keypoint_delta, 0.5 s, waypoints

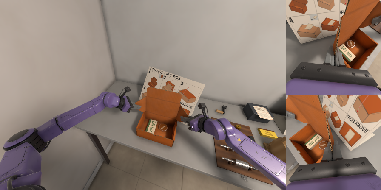R 236 531 399, -38 60 70, 87 -2 48, 7. L -29 532 491, 73 60 32, 39 2 -92, 7. Base. Camera 684, 0 66 75, 100 0 0

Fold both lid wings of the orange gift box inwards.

R439510476579488542577487520 L532511443465488580454487561 B500500500
